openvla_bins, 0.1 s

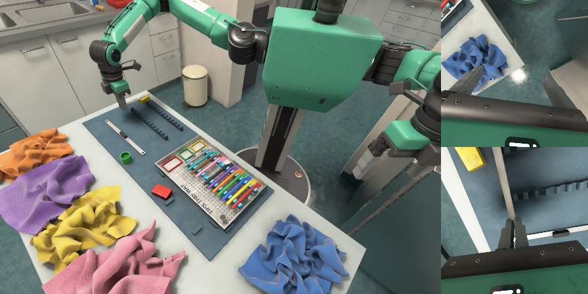R -383 -162 857, -5 69 73, 72 53 -44, 4. L 344 52 450, -4 68 73, 100 1 5, 110. Base. Camera 598, 5 -68 -73

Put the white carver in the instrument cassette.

131 130 126 128 128 128 12 128 128 128 128 128 128 255 128 128 128
